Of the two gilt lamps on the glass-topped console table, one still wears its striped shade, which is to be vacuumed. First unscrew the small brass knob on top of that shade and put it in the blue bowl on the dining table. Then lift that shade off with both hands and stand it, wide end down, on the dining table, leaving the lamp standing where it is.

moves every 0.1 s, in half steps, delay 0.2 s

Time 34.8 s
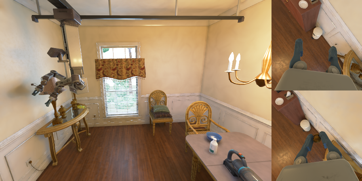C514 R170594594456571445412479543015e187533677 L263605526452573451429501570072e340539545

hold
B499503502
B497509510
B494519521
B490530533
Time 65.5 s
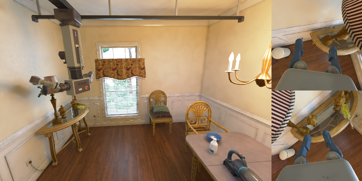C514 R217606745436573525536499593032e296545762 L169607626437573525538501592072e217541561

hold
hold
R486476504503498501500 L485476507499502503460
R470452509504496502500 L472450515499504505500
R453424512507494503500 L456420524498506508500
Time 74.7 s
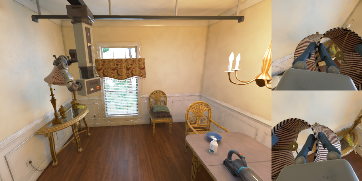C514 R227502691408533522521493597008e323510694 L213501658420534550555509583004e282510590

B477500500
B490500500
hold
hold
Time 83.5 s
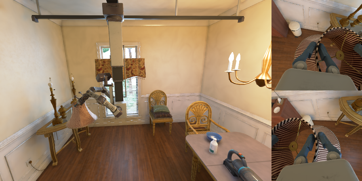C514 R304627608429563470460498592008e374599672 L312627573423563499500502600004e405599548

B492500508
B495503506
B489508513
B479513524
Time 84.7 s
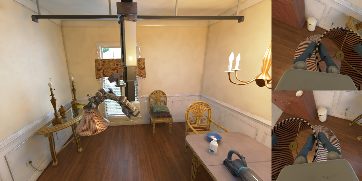C514 R354627568440563451436498577008e403599649 L370627537426563478472502596004e468599539

B439535568
B442534565
B446532561
B451529555
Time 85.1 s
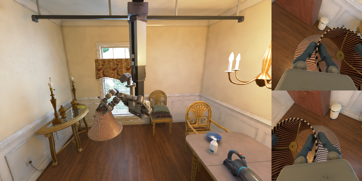C514 R397627545451563440422498563008e429599634 L419627517432563463454502589004e514599539

B458525549
B465521541
B473517532
B481512521
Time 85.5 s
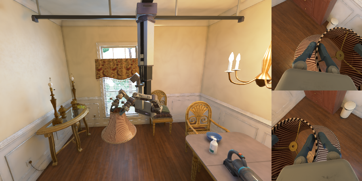C514 R435627532461563433413498549008e452599625 L461627509439563453440502580004e551599545

B491506511
B497504506
B497509509
B493519519
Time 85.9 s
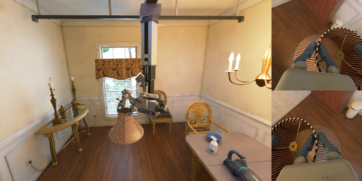C514 R451628529466563431410498543008e462599623 L479627508442564449435502576004e566599550

B489530530
B485539540
B482547548
B479553556
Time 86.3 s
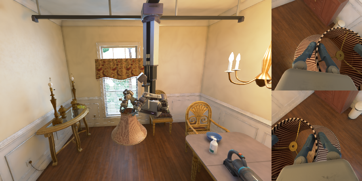C514 R462627523469563429408498538008e469599617 L492627503445563446431502572004e577599550

B477558562
B475562566
B473565568
B472566569
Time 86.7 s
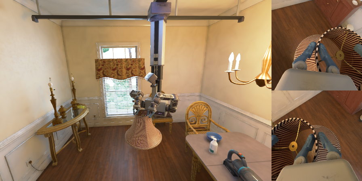C514 R502627506481563425403498523008e494599601 L534627491454563438420502561004e611599551

B473566569
B474564567
B475560564
B477555559
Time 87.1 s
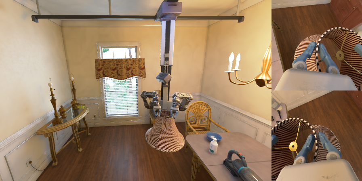C514 R557627495496564423400498504008e530599586 L591627487467563430410502544004e655599560

B480549553
B484543545
B487535536
B491525526
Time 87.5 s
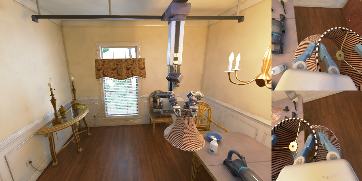C514 R605627495509563423401498486008e563599580 L640627493480563425404502528004e690599576

B494515516
B498507508
B502507507
B505514514
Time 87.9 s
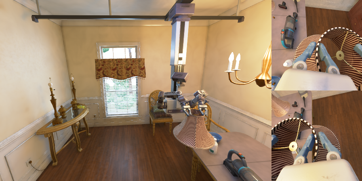C514 R628627498516563424402498478008e579599579 L663627498486563424402502519004e706599585

B508524525
B511535536
B513544545
B515552553
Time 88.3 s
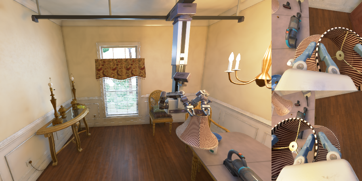C514 R638627496519563425403498474008e586599575 L674627498489563423401502515004e713599587

B516559560
B517564565
B518567568
B518568570
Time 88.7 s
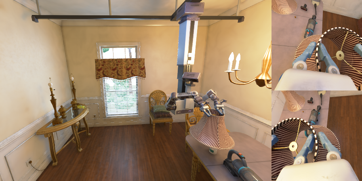C514 R680627493530564429408498460008e617599563 L714627500500563423400502501004e740599594

B518568570
B518567569
B517565566
B516560562
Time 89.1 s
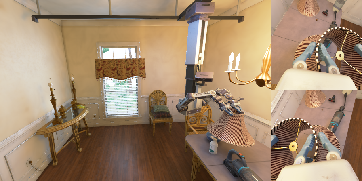C514 R736627499543563436418498443008e660599555 L769627513516563424402502481004e775599610

B515554556
B513546548
B511538539
B509529530
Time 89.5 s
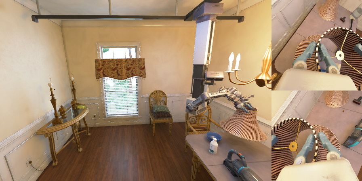C514 R785627514554563445429498429008e700599556 L815627534529563428407502463004e803599630

B506519520
B503509510
hold
hold
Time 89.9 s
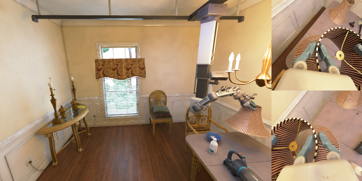C514 R809627525559563450436498423008e720599559 L837627548536563431411502455004e816599642

hold
hold
R503504475498502497500 L507508477498498501500
R507516449497502495500 L513522452496498500500
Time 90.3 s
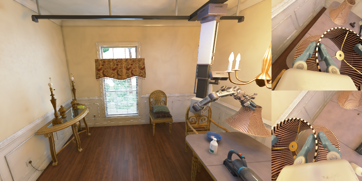C514 R810627526559563450437498423008e721599559 L837627548536563432411502454004e817599643

R512540430496502493500 L518546433
R514564426496502493500 L519568430495496499500
R512590442 L515594447
R506610459 L511614463
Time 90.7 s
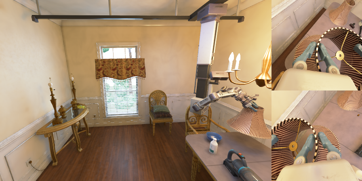C514 R811630520560562450437498422008e722601557 L838630542536562431411501455004e816601638

R503622477 L507626480
R500628488 L504632491500498500500
R499630494 L502634499
R499630498 L501634502
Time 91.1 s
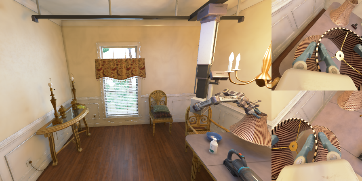C514 R813646513561560449437498423008e722609549 L840646535537561430411501454004e819609632

R499632498 L500634504
R497630499 L499632503
R497628499 L499630503
R497620499500502500500 L499624503
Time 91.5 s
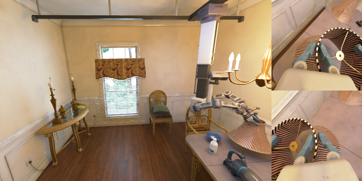C514 R813667512561560449437498423008e723617544 L840667534538560430411502454003e824617629

R499602498 L499604503
R499580498 L501582502
R499556498 L501558502
R499538498 L501540502
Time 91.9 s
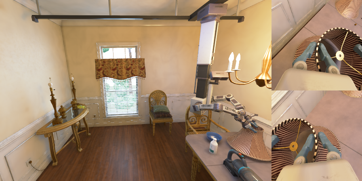C514 R813686512561560448437498423008e726626541 L840686534538560430411501454003e827627626

R499522498 L501524502
hold
hold
hold
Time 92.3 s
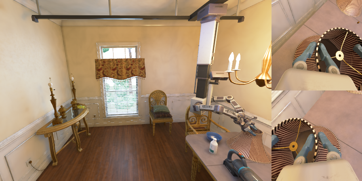C514 R813694512562559448437498423008e727631540 L840694534538560429411502454004e827631625

R499502498501502502522 L502508503501498502524
hold
hold
R499500498502502499500
R500496500 L498500501501500502500
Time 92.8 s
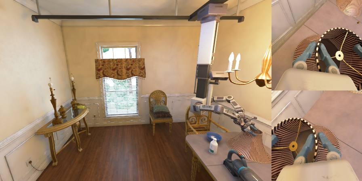C514 R813694512561559448437498423009e727631540 L840694534538560429411502454005e827631625

R498494501 L497496502
R492484507500500500500 L493484509
R487472513 L491470517
R477454521 L486454527
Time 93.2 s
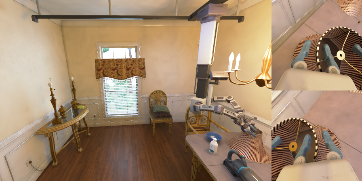C514 R813694512561560448436499423030e727631540 L840695535538561430412501453030e827632625

R468442524 L484440535
R456420524 L487420548
R446404518 L492404556e508428560
R440392513 L500392563
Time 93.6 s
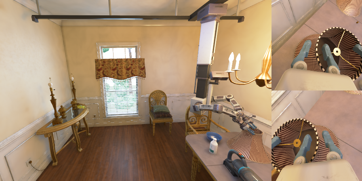C514 R810688515561560448436499423030e724627540 L838689538538560430412501453030e829627628

R441392507 L505392562
R448404503 L507406554
R459424501 L507424543
R472452500 L504450526
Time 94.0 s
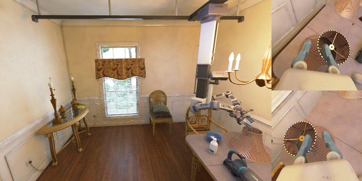C514 R801673517561559448436499423030e713617540 L838673548538560430412501453030e830616639

L504474514
hold
hold
hold
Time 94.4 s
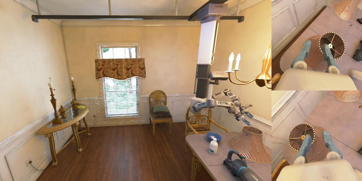C514 R795663517561560448436499423030e706613542 L838663553538560430412501453030e830611646

hold
hold
hold
hold
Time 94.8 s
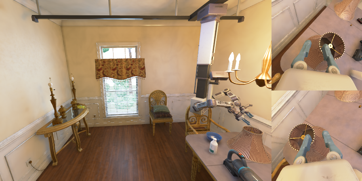C514 R795663517561560448436499423030e706613542 L839663553538561430412501453030e830610646

hold
hold
hold
hold
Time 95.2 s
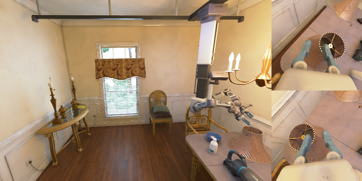C514 R795663517561560448436499423030e706613542 L839663553538561430412501453030e830610646

done
